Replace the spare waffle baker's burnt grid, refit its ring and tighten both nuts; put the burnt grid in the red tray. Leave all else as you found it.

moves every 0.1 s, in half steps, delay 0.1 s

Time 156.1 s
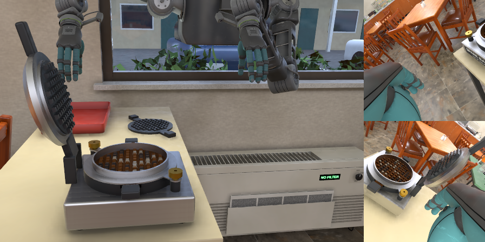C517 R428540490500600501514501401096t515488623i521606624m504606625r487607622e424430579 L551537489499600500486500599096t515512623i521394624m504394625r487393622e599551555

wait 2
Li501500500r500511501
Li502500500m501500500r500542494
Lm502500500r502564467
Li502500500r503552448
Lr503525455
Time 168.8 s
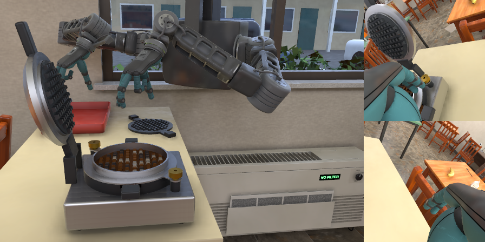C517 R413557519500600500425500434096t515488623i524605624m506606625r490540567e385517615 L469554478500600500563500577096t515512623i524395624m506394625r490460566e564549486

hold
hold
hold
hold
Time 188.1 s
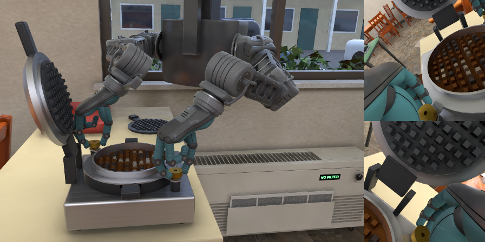C517 R450575445500600500404500472023t516527624i524565625m507566625r490541565e447529541 L500574406500600500590500543022t515471624i524434625m506434625r490460564e574548485

R500500500500424500500t501516496i499493498r500500497 L500500500498424500500r500500497
R500500500500412500500t500518494i499491497m499491496r500500497 L500498498500412500500
R500502500500402498500t500521493i499490497m500490496e407512545 L500500498500402500500r500500497
R500502500500398498500t500522493r500501497 L500500498500398500500
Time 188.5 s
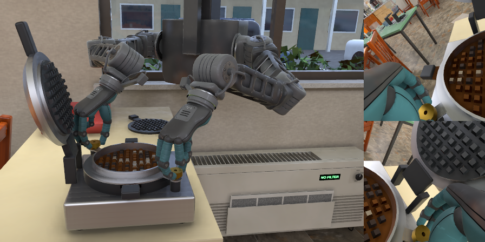C517 R450576445499600500428499430022t516527624i524565625m506565625r490540561e431530547 L500574406500600500559500581022t516471624i524434625m506435625r490460561e578550486

R500500500500400500500t500521493 L500500498500400500500
R500500500500406500500i498490497r500501497e462514527 L500500498500406500500t501477492m499510496r500499498
R500500498500410500500e481506514 L502500498500410500500
R498500498500414498500 L502500498500414500500
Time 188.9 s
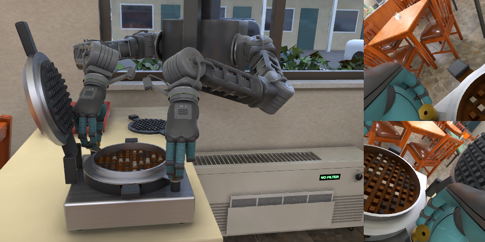C517 R450576445499600501491500400022t516528624i524565625m506565625r490541558e419532554 L500574406500600500492500600022t516472624i524435625m506435625r490459558e568549486

R500502498500416498500m500489496r500501499e514506493 L502502498500416498500t501477492r500499498
R500502498498436498500 L502500498498436498500
R500500498498470500500 L502500500498470498500
hold
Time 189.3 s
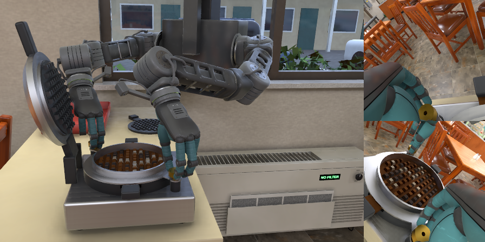C517 R450576445500600500547500412022t516528624i524565625m506565625r490542557e420534553 L500574406500600500439500579021t515472624i523435625m505435625r490458556e551543488

R500500498500500500500
hold
L502500500500500500500
hold
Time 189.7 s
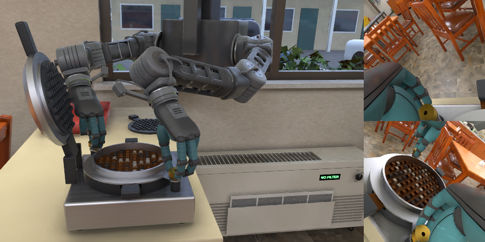C517 R450576445500600500550500413022t516528624i524565625m506565625r490542556e420534553 L500574406500600499436501577021t515472624i523435625m505435625r490458556e550542488

hold
Rt499521493r500501499
hold
Rt499512497i499494498m500494498 Lt500487496i499506498m500505498r500499500
R500500498500502500500t500501500i500499500m500499500r500499501 L502502498502504500500t500499500i500501500m500501500r500499500
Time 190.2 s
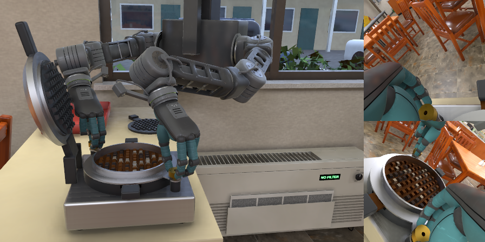C517 R450576445500600500550500413022t516528624i524565625m506565625r490543556e420534553 L500574406500600499436501577021t515471624i523435625m505435625r490458556e549542488

R500500498500520500500t500498500i500502500m500502500 L504502499502520500500t500502500i500498500m500498500r500501500
R500500500500550500500t500498500i500503500m500503500 L504500499500552500500t500503500i500497500m500497500r500501500
R502502500500572498500i500503500 L502500500500576500500
R502502500500582498500 L500500500500586500500i500499500
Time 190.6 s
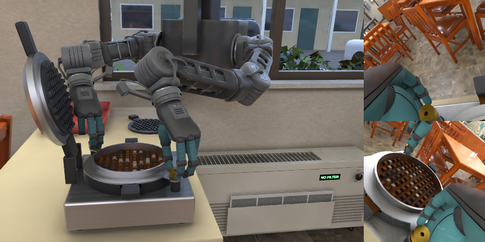C517 R450576445500600500528500404027t516525624i524567625m507567625r490542557e418532555 L500574406500600500456500590028t516476625i524432625m505433625r490458556e560547486

R500500498500588500500m500501500 L500500500500590500500
R500498498500594500500r500499502 L498498500500594500500e574514497
R502498500500598498500 L498498502502600500500
R502500500500600498500 L500498500502604502500
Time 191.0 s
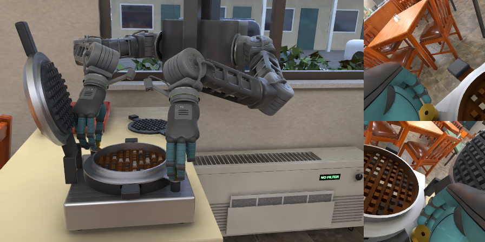C517 R450576445500600500472500404028t516525624i524568625m507568625r490542557e420529553 L500575406501600500510500599029t516476624i524432625m505432625r490458556e571551486

R500498498500600500500 L500498500500602502500r500500502
R500500500500592500500r500500502 L498496502500592502500
R502500502502578500500i500501500r500500503 L498496502500578502500
R500502500502568500500 L498498502500568502500
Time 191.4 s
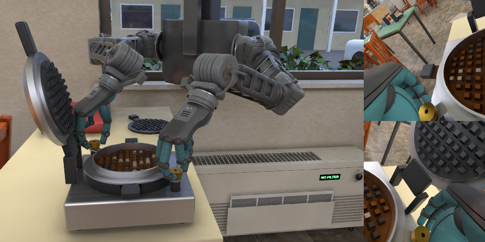C517 R450575445500600499413500451029t515524624i524568625m507569625r490541559e441527543 L500574406501600500577499563029t515475624i524431625m505432625r490458557e576549485

R500500500502556500500 L498500502500556502500
R502500502500530500500 L498500500500532502500r500501501
L500498500m501499500r500501504
R498502502r500499501 Li500499500r500501505
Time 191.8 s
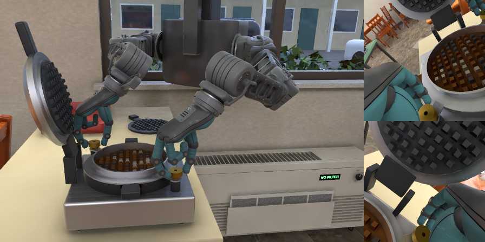C517 R450575445500600500402500480029t515524624i524569625m507569625r490541561e454527540 L500574406500600500593500536029t515475624i524432625m505432625r490459558e572546485

Rm500501500r500499503 L500500502500500500500r500501505
R502500498500500500500 Lr500500504
R500500500 Lr500500503
Rt500505500i500496500m500495500r500500502 Lt500495500i500504500m500504500r500500502
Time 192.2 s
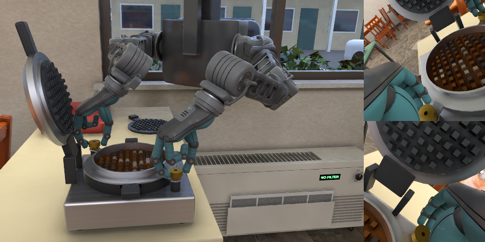C517 R450575445500600500402500480030t515524624i524569625m507569625r490540564e454527540 L500574406500600500594500535029t515475624i524431625m506431625r490460564e572546485

R498500500500498500500 L498502500500498500500
R500500500500496500500t499501500i500496500m500495500 L500502498500496500500i500504500m500504500r500500501
R500500500500496500500t500499500i500495500m499500500 L500500500500494500500t500498500i500499500m500501500
R500500500500496500500t500506499i499498500m500497499 Lt500489497i499504499m500504498r500500499
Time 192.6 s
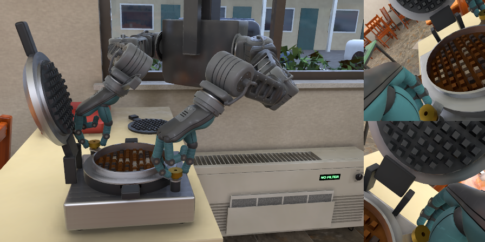C517 R450575445500600500402500479025t515526625i524566625m507566626r490540566e453527540 L500574406500600500593500537025t516474625i524434625m506433625r490460566e572547485

R500500500500494500500t501516496i499495498m500494497r500500498 L500500500500496498500t501481494i499508498m499508497r500500497
R500500500500486500500t501519495i499494498m500492497r500500497 L500500498500486500500t502477492i499510497m499511496
R500500498500462500500i499492497m499492497e434496513 L500500498500460500500i499510497r500500497
R500500498500438500500t501517495m499492497r500500497 L500500498500438500500t502478493i498510497m500511496r500500497
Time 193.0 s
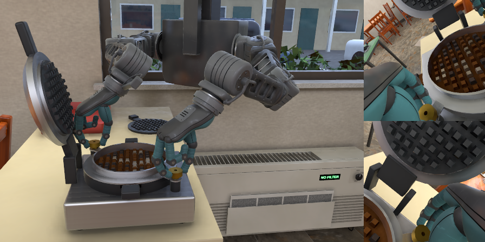C517 R450576445500600500404500473022t516528624i524565625m507565625r490540564e450527540 L500574406500600500591500542022t515471624i524434625m506434625r490460564e573547485

R498500500500422500500t501518495i498491498m500491497r500500497 L498500498500422500500i498511497
R498500500500410500500t502521494i498491498m500490497e402504541 L500500498500410500500r500500497e508510502
R498500500500402500500t501523493i498490497m500489496r500501497 L500502498500402500500
R500500500500398500500 L500502498500398500500r500499497
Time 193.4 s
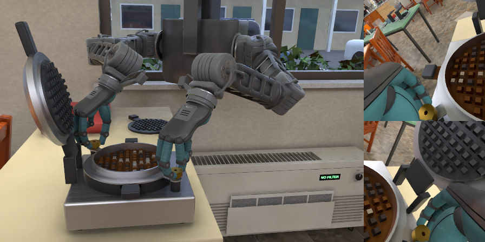C517 R450576445500600500437500422021t516528624i524565625m506564625r490540560e425528549 L500574406500600500549500587021t515471624i524435625m506435625r490460560e576551486

R500500498500402500500i499489497r500501497 L500502498500400500500
R500500498500406500500e467510522 L500502498500406500500
R500500498500410500500 L502502498500410498500r500499498
R500500498500414500500r500501498 L502502498500414498500
